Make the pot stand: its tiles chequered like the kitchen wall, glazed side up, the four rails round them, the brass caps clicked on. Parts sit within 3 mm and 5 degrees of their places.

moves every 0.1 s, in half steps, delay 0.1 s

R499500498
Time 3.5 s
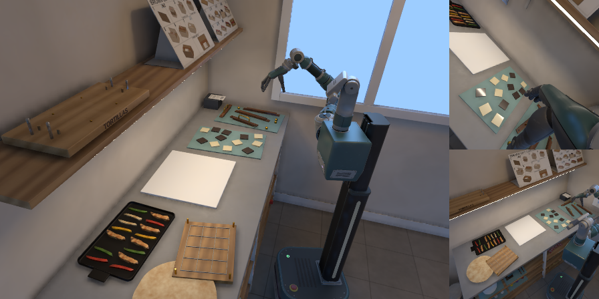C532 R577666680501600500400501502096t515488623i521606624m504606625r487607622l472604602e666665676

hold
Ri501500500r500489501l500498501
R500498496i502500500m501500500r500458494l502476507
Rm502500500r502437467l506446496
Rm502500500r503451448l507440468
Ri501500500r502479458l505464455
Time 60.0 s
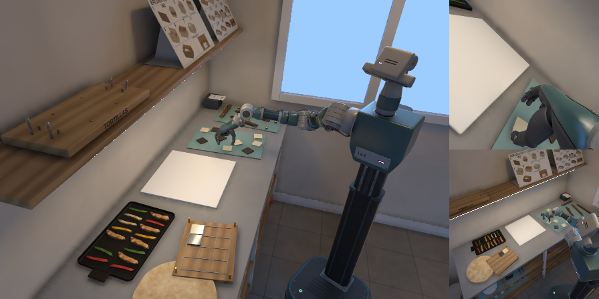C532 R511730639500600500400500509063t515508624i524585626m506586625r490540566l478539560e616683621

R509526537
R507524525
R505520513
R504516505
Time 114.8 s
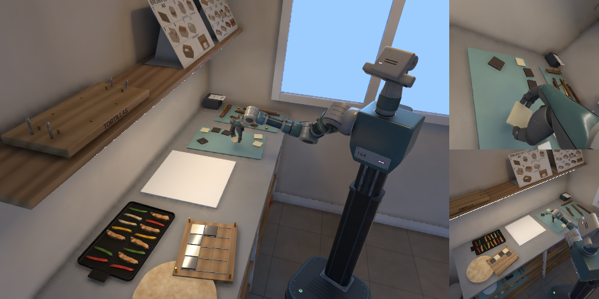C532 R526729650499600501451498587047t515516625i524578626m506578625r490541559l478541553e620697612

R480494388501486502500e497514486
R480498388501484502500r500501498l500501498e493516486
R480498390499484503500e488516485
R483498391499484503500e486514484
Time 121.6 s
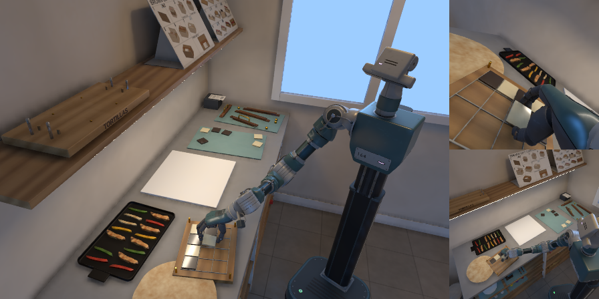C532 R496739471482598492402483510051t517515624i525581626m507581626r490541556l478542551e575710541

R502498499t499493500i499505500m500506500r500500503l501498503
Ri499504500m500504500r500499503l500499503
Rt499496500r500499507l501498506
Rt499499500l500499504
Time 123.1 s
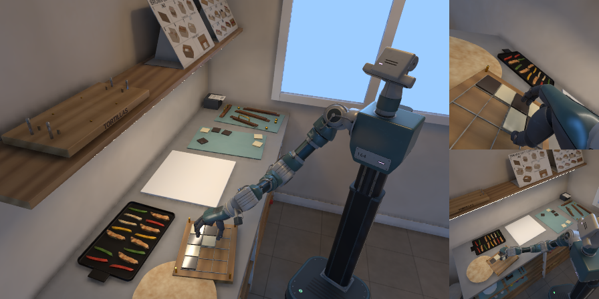C532 R494734470485599493402486511063t515508624i524586626m507586626r490540566l479539560e572708538

R478442493509504479500
R481446494507504485500
R487458499503502490500e473464478
R493472498
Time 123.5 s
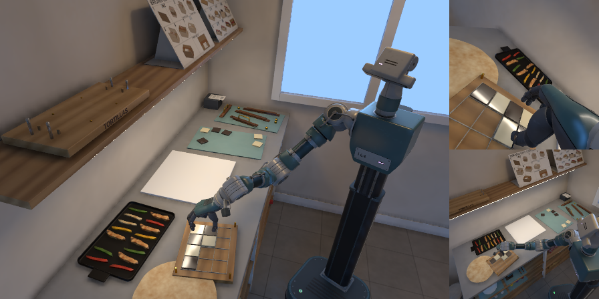C532 R489722469498600499401498514063t515508624i524586626m507586626r490540566l479539560e565699529

R498486501
hold
hold
B500499499
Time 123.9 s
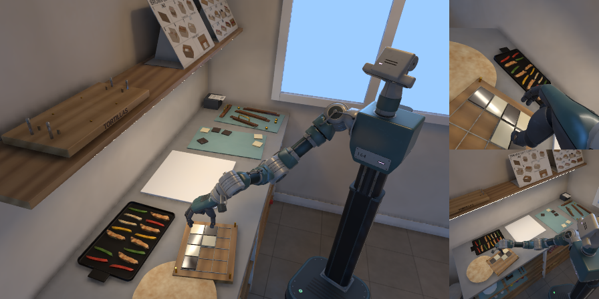C532 R488719469500600499401500514063t515508624i524586626m507586626r490540566l479539560e563696528

B498496493
R503498501 B495489483
B492481470
B488473458
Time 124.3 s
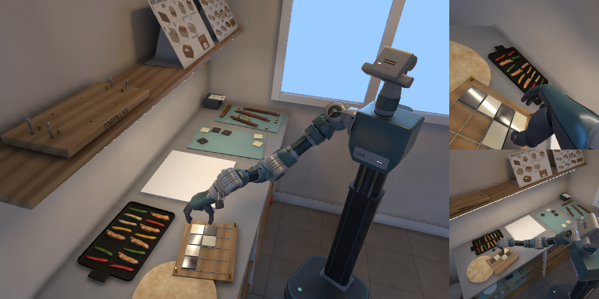C532 R486719474500600500401500516063t515508624i524586626m507586626r490540566l479539560e562696532

R500500506500500500500 B485467447
B482462438
B480458431
B477454427
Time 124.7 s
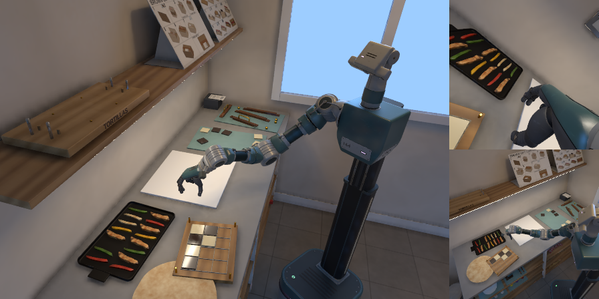C532 R472719523500600500406500533063t515508624i524586626m507586626r490540566l479539560e558696561

B476453424
B476452422
B477453422
B478455426
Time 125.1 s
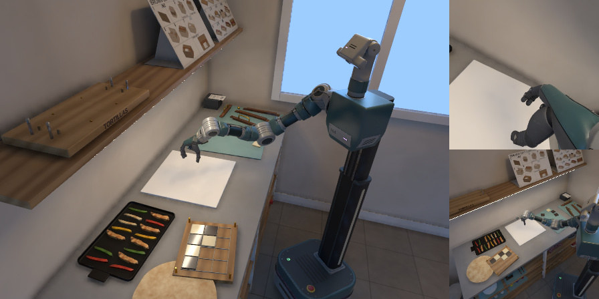C532 R468719589500600500415500553063t515508624i524586626m507586626r490540566l479539560e560696606

B479458432
B481462439
B484467447
B488474457
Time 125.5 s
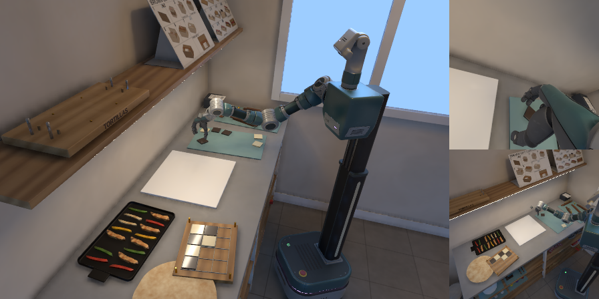C532 R477719645500600500428500569063t515508624i524586626m507586626r490540566l479539560e571696645

B492481468
B495489481
hold
hold
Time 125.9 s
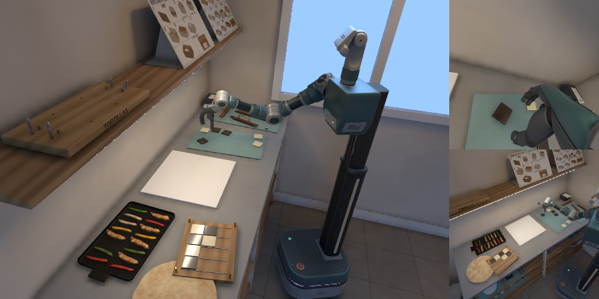C532 R484719668500600499434500575063t515508624i524586626m507586626r490540566l479539560e579696663

hold
hold
hold
hold
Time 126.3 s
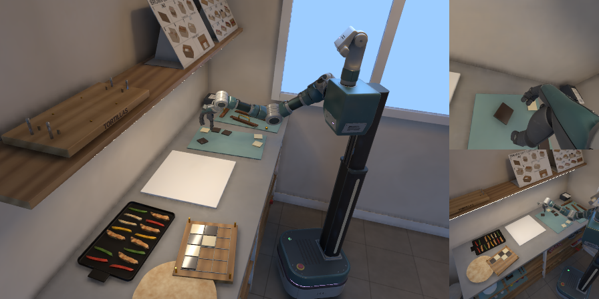C532 R484719666500600500433500575063t515508624i524586626m507586626r490540566l479539560e579696662

hold
hold
R501500497
R497508499
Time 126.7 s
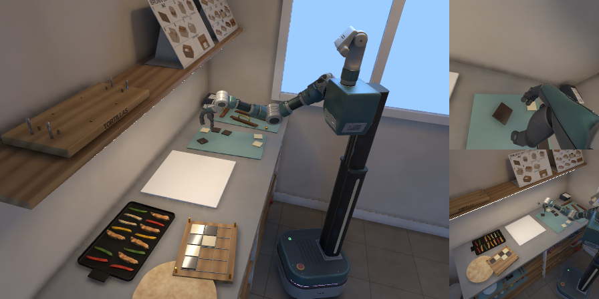C532 R484719667500600500434500575063t515508624i524586626m507586626r490540566l479539560e579696663

R494520500
R489536500500502500500
R483546500500504500500
R481550501500506500500
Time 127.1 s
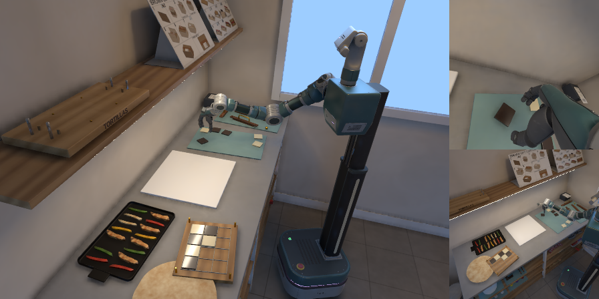C532 R482725667500600499434501575063t515508624i524586626m507586626r490540566l479539560e579696662

R483546500501506502500
R487538499
R489530500503502501500
R494520500
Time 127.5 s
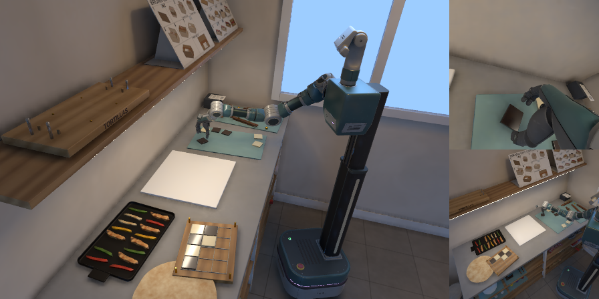C532 R478733667500600500437500577063t515508624i524586626m507586626r490540566l479539560e577695658

R496514500
R497508499
R499504498
R501502497
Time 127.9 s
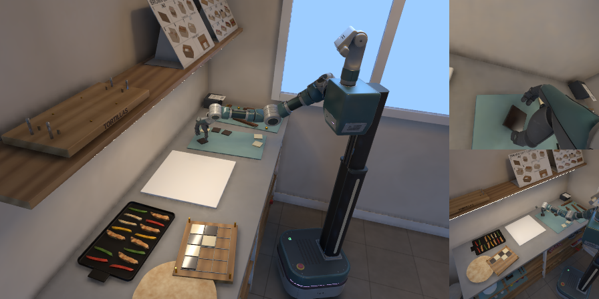C532 R476737668500600500437500578063t515508624i524586626m507586626r490540566l479539560e576694657

hold
hold
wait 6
R506508500
R507518502
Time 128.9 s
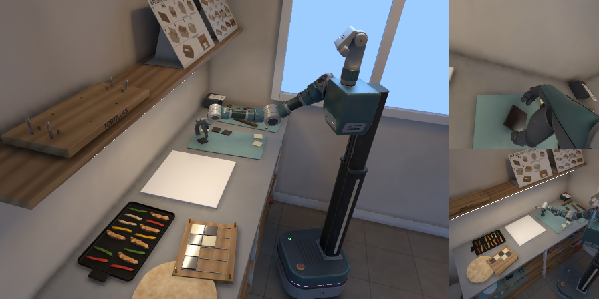C532 R476738668500600500437500578063t515508624i524586626m507586626r490540566l479539560e576694656

R507526502
R506524500
R506518498
R504510499
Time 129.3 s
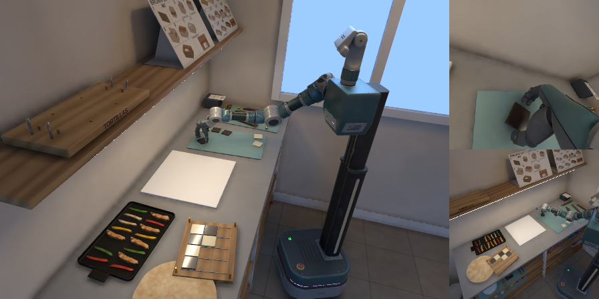C532 R477743668500600500437500578063t515508624i524586626m507586626r490540566l479539560e577696656

hold
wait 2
Rt500505500i500496500m500495500
hold
R504498499i500496500m500495500
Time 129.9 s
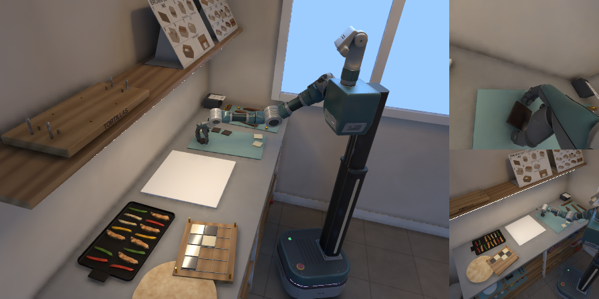C532 R477744668500600501437499578061t515509624i524585626m507585625r490540566l479539560e577696656

Rt500504500i500495500m500495500
Rt500504500i500495500m500495500
Rt500504500i500495500m500495500
Rt500499500i500498500m499500500
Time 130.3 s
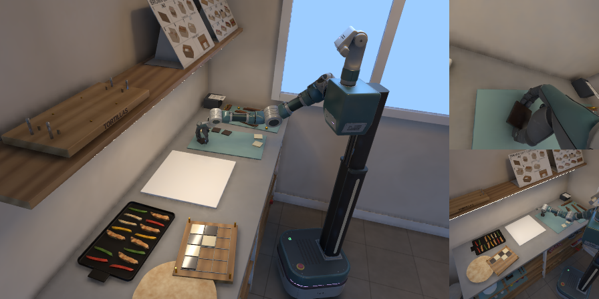C532 R477744668500600501437500578050t515513625i524578626m507578625r490540566l479539560e577696656

Rt500505499i500498499m500498499r500500499
Rt500510499i500496499m500496499r500500497l500501498
R501496497t501514498i499494499m500494499l501500497
R502486495r500500497l501500497
R503472490t501514498i499493499m500493498r500500497l501501497
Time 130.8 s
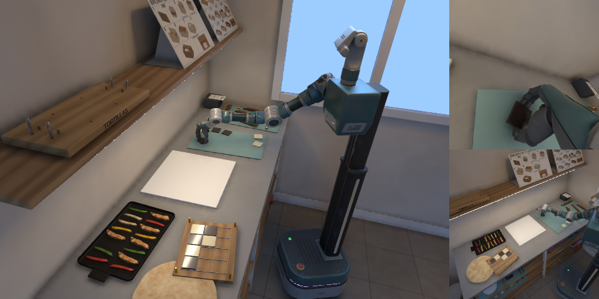C532 R477744668500600500437500578048t515515624i524577625m506578625r491540563l479539557e577696656

R503454486i500492499l501500497
R503440480500498500500r499500497l500500498
R504426475500494500500r499500497l500500498
R503418473500492500500
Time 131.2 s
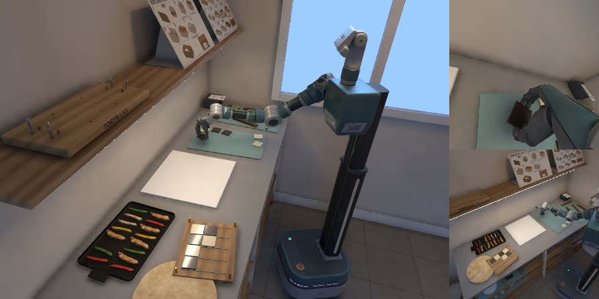C532 R477734665500600500436500577047t515515624i524577625m507577625r490540560l479539554e576695656

R502426476m499493499r500501498l500501498
R503442480500496500500
R503464486
R504476492r500501499l500501499e491488505
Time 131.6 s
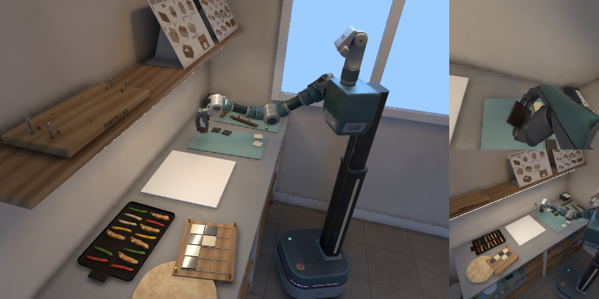C532 R477720660500600500433499574047t515515624i524577625m506577625r490541558l479540552e574693656

R502488495
hold
Rr500501499l500501499
hold
hold
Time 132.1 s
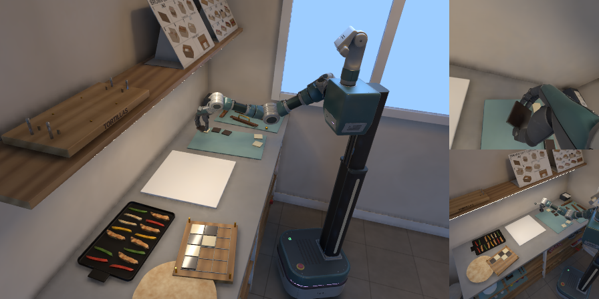C532 R477718660500600500433500574047t515515624i524577625m506577625r490542556l478542551e574692657

hold
B501502503
B503508511
R503498497 B506516524
R502498493500500500500 B509524538
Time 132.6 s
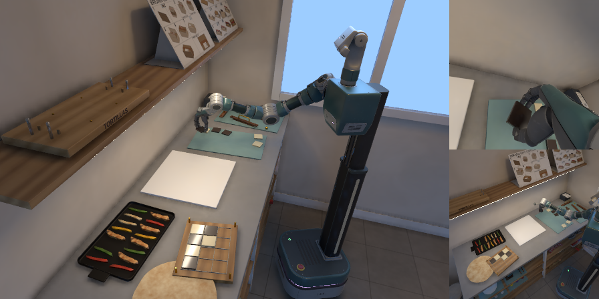C532 R476719655500600500432500573047t515515624i524577625m506577625r490542556l478542551e573692654

B511532549
B513539559
B514544566
B515547572
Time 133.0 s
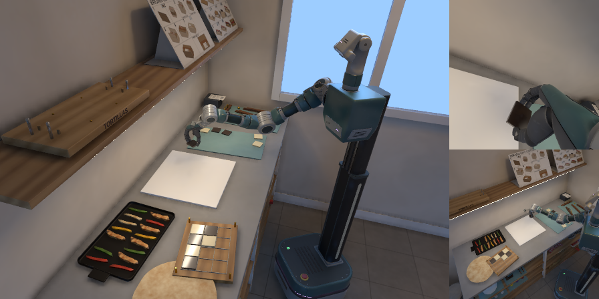C532 R466719610500600500421500562047t515515624i524577625m506577625r490542556l478542551e563692629

B516549576
B516551578
B516551578
B515549575
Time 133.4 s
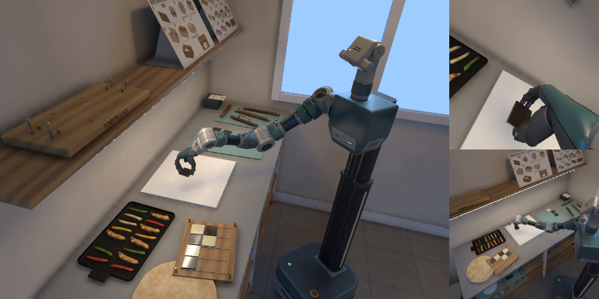C532 R465719545500600500409500542047t515515624i524577625m506577625r490542556l478542551e556692585

B515545570
B513541562
B512535553
B510528543
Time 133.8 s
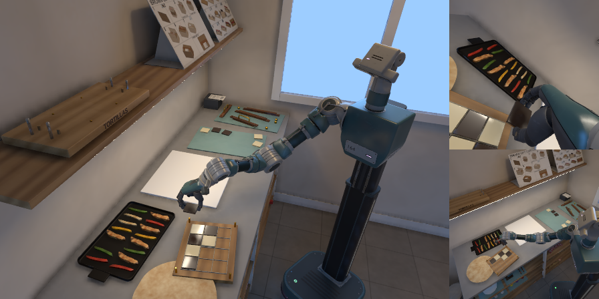C532 R477719487500600500403500523047t515515624i524577625m506577625r490542556l478542551e558692543

B508520533
B504512520
B502505508
hold
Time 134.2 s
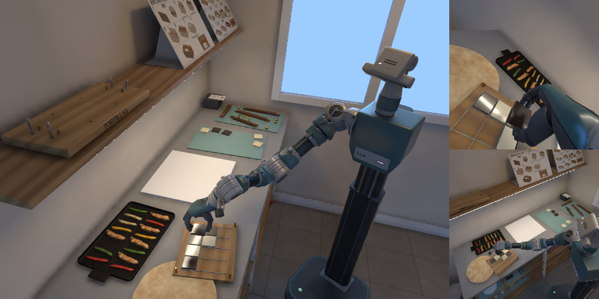C532 R486719463500600500401500515047t515515624i524577625m506577625r490542556l478542551e562692523

hold
hold
hold
hold
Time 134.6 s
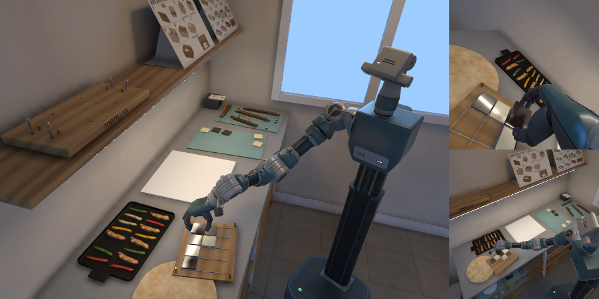C532 R485719465500600500401500515047t515515624i524577625m506577625r490542556l478542551e562692523

hold
hold
R504500500
R509508495
R513520489
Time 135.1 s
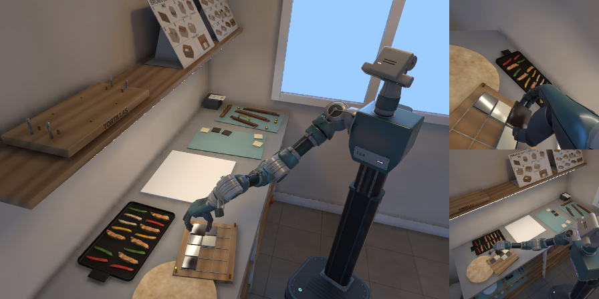C532 R486718464500600500401500515047t515515624i524577625m506577625r490542556l478542551e562692523

R520534484497498510500
R523540481494496517500
R525540482492496520500
R523534483492496518500
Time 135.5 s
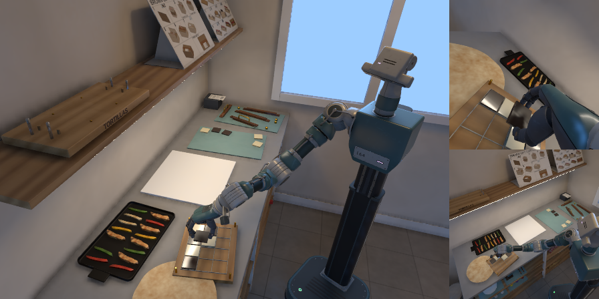C532 R489725461494600498401494513047t515515624i524577625m506577625r490542556l478542551e566697524

R520532486493496515500
R517526487494496513500
R514520491
R510514492
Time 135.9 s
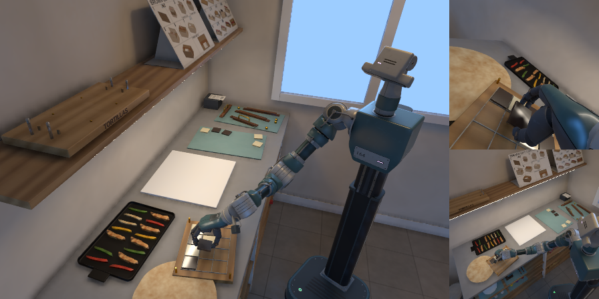C532 R492732457483598492402484511047t515515624i524577625m506577625r490542556l478542551e571703527

R507510495
R506506498
R504502499
R504500499
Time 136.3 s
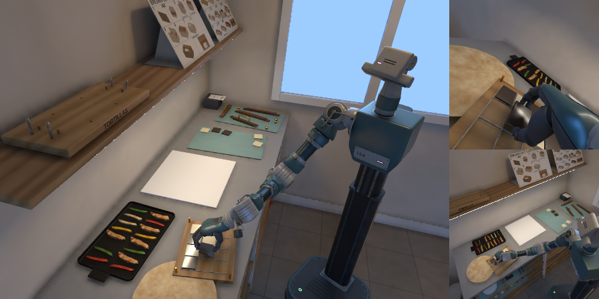C532 R493735456482598492402483511047t515515624i524577625m506577625r490542556l478542551e572704527

hold
hold
Ri498492499m501493498r499501500
hold
hold
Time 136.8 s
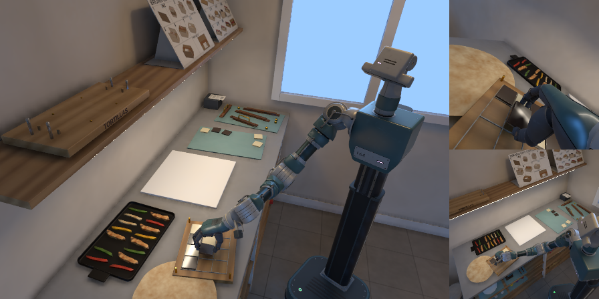C532 R493735456482598492402483511047t515515624i524577625m506577625r490543556l478542551e572704527

hold
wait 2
R503508501503498501500
R503518501
R503518501
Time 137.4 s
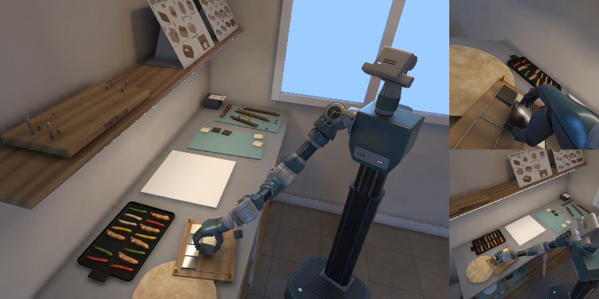C532 R493736456482598493402483510047t515515624i523577625m507577625r489543556l478542551e572704527

R503510501
R505504502
R508500505
R511498507
